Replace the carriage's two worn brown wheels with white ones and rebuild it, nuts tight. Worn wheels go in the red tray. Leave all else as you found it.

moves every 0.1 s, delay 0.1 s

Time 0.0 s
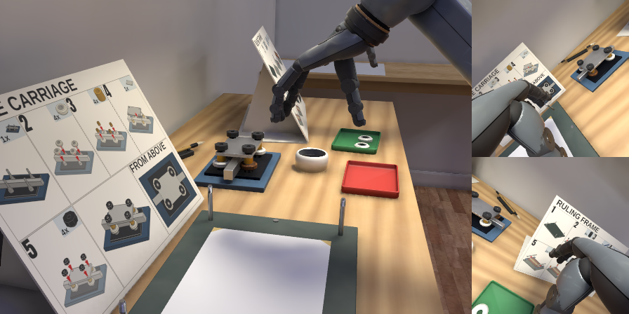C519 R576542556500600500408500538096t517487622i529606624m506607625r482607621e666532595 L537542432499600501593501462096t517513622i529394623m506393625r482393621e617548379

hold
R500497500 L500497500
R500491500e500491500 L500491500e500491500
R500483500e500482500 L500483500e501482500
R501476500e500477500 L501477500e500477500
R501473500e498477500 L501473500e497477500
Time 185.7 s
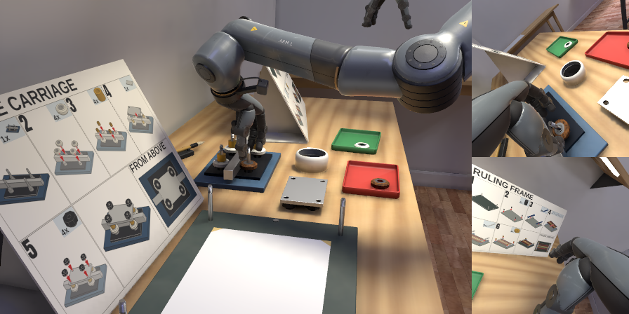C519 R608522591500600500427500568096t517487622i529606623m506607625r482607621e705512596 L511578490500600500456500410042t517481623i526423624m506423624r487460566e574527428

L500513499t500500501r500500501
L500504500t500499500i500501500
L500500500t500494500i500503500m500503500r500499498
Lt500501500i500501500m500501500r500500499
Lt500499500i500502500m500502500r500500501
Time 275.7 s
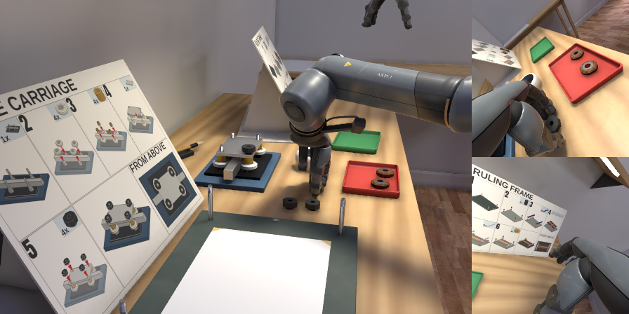C519 R608522591500600500427500568096t517487622i529606623m506607625r482607621e705513596 L544588472500600499474499403033t517478623i526428625m506428625r487460567e605531397

Li500505500m500505500
Lt500496500i500505500m500505500
Lm500504500
Lt500497500i500501500
Lt500496499i500503499m500502499r500500499
Lt501490498i500505498m500504498r500500497
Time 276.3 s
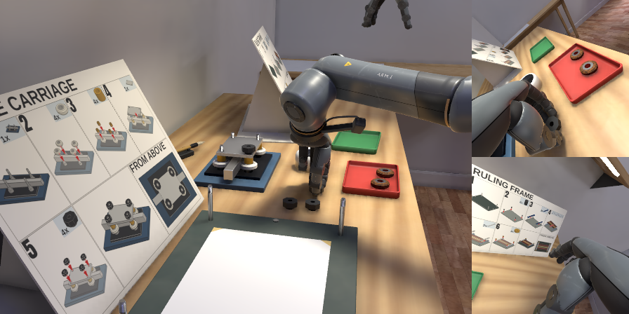C519 R608522591500600500427500568096t517487622i529606623m506607625r482607621e705513596 L544588472500600499474499403023t517474623i525434625m506435625r487460567e605531397

L500499500t501486496i499508498m500506497
L500492500r500500497
L500482501500498500500t501486496i499508498m500507498r500500497
L497469504500492500500r500500497
L492459509500485500500i499509498r500500497
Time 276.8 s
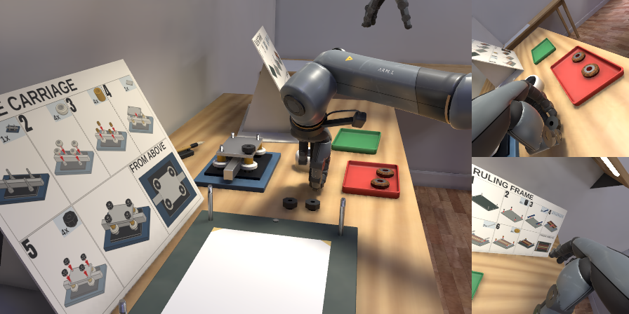C519 R608522591500600500427500568096t517487622i529606623m506607625r482607621e705513596 L544584472500600499475499403020t517472623i525435625m506435624r487460563e605530396

L483461519500481500500r500500497
L474470528500480500500
L467482534500479500500r500499497
L464492537500479500500e475511529
L464497539500480501500
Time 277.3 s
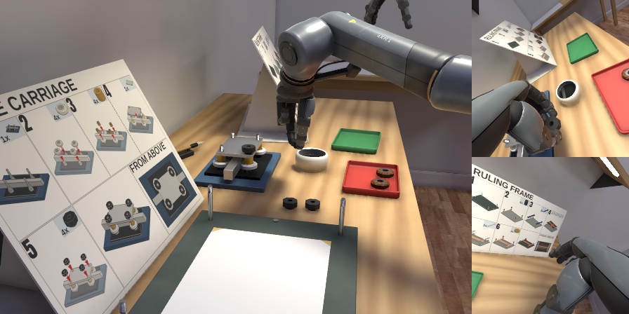C519 R608522591500600500427500568096t517487622i529606623m506607625r482607621e705513596 L532567486501600499514499401020t517472623i525435625m506436624r487459558e595531404

L464499539500480502500r500499499
L464500539500479502500
L464501539500479501500
L466502536500481501500
L471503532500483502500
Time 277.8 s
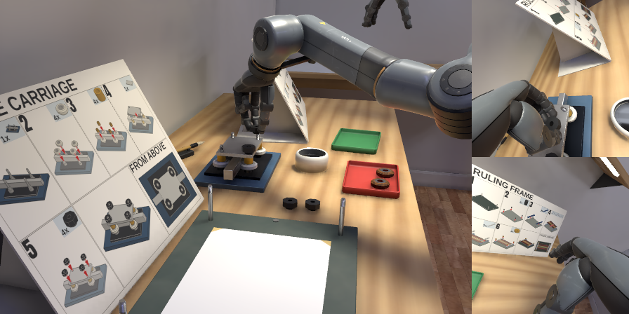C519 R608522591500600500427500568096t517487622i529606623m506607625r482607621e705513596 L512566507501600499550498414020t517472623i525435625m506436624r487458557e582534425

L478504524500487502500
L485504516500491501500
L493503508
hold
hold
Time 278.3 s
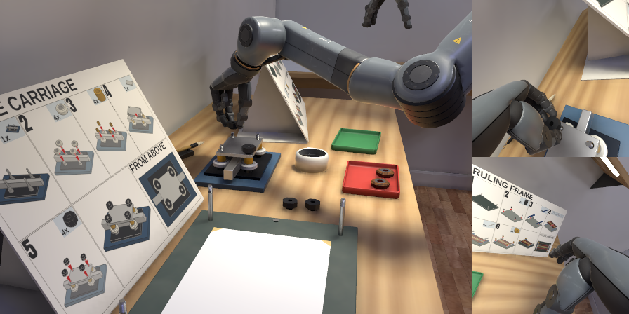C519 R608522591500600500427500568096t517487622i529606623m506607625r482607621e705513596 L503567517501600499565499424020t517472623i525435625m506436624r487458557e579535435

L500500499501500501500
L500500500
hold
hold
L500502500
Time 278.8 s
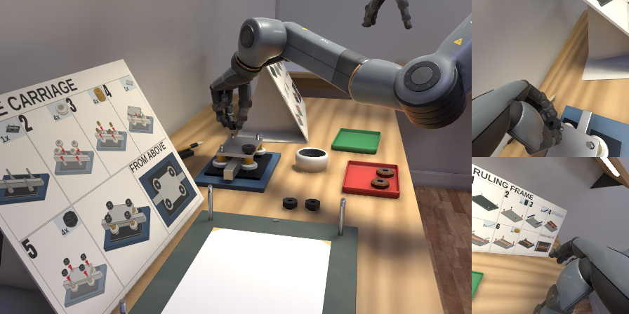C519 R608522591500600500427500568096t517487622i529606623m506607625r482607621e705513596 L503568517500600500565500424020t517472623i525435625m506436624r487458557e579535434

L500504501
L500509501
L500512500
L500509499500505500500
L500503499500513500500
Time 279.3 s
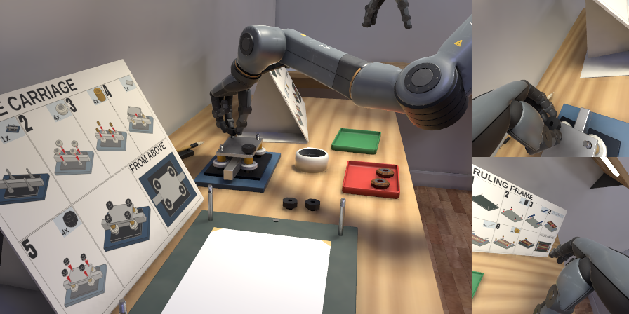C519 R608522591500600500427500568096t517487622i529606623m506607625r482607621e705513596 L503572517500600500562500422020t517473623i525435625m506436624r487458557e580535435

L500501500499523499500
L500501499499532499500
L500501499500536499500
L499501499500536499500
L499501498500536500500
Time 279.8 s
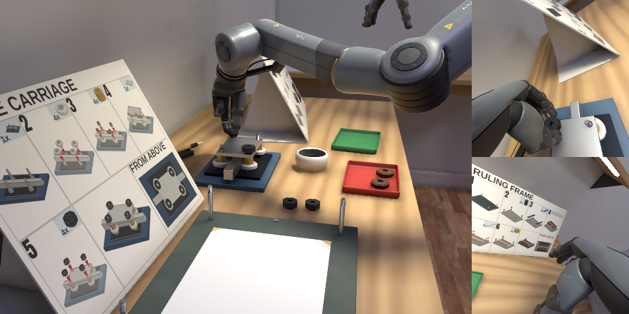C519 R608522591500600500427500568096t517487622i529606623m506607625r482607621e705513596 L503572517500600499516499401020t517472623i525435625m506436624r487458557e573529435

L499501498500536500500
L499501498499536499500
L499501498499534499500
L499500498500521500500
L499500498499507500500
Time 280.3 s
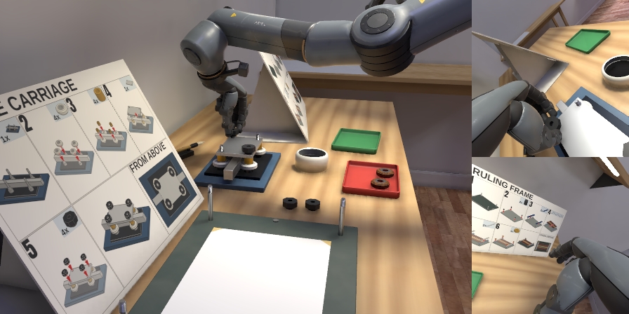C519 R608522592500600500427500568096t517487622i529606623m506607625r482607621e705513596 L503572518500600501452500412020t517472623i525435625m506436624r487458557e563516452

L499500498499501500500
hold
R499500499 Lt501490498i499507498m500504499r500499500
L500500499t500497499i500502499m500502499r500499500
L500499500499499500500t500501500i500499500m500499500r500501500
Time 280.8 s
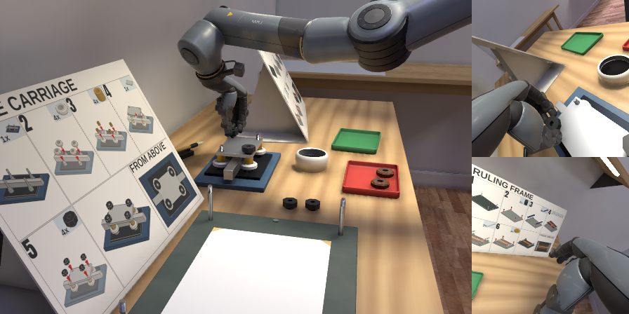C519 R608522591500600500427500568096t517487622i529606623m506607625r482607621e705513596 L503572518500600500451500413021t517473623i525434625m506436625r486457557e563516452

R501500500 Lt500501500i500499500m500499500r500501500
Lt500502500i500498500m500498500
L499499495t500502500i500498500m500498500
R500499500 L498500489t500503500i500497500m500497500
L507501482500501500500t500501500m500498499
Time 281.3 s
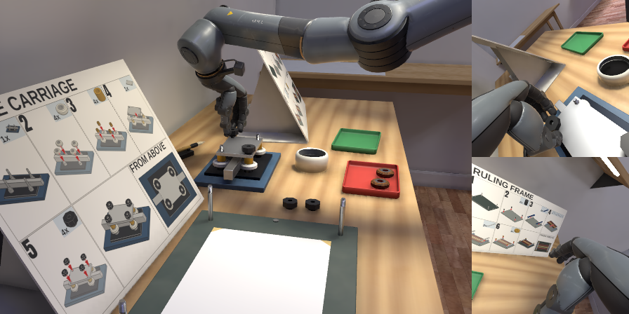C519 R608522592500600500427500568096t517487622i529606623m506607625r482607621e705513596 L503572516500600500452500412030t517475623i526428625m506429626r487458557e563516451

L517501481
L520501503m500506498
R500499497 L514500527m500509498
L498500527i500499500m500503499r500500502
R500502503 L483501514t500501500m500499500r500501505
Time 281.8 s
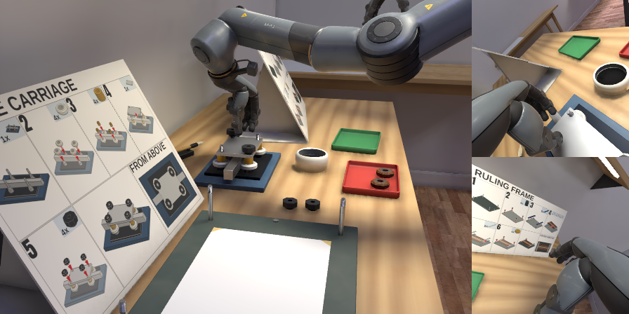C519 R608522591500600500427500568096t517487622i529606623m506607625r482607621e705513596 L509572519500600499451499413029t519476623i526429625m506432624r487458557e565519449

R500501502 L479500512r500501505
L480500515501500501500r500501504
R499501501 L480500504t492493500
L478499486t495491499
L484499477t498496500i500501500r500500502
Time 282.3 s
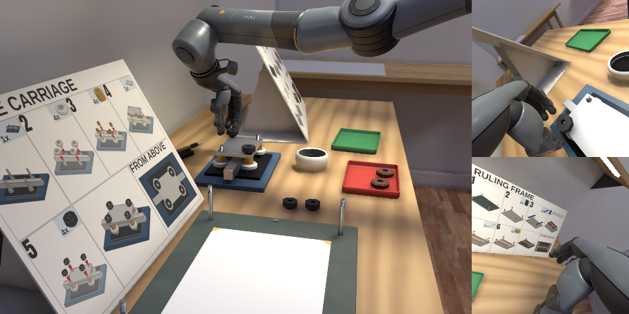C519 R607522591501600500427500568096t517487622i529606623m506607625r482607621e705513596 L499572522500600500451500413032t516478624i526428625m506430624r487460563e562511462

L500499483t501500500r500500503
R499498497 L512500489
R498499498 L518501491i500503499
R499499498 L520501486t501501500i499507498
L523501479i499509498
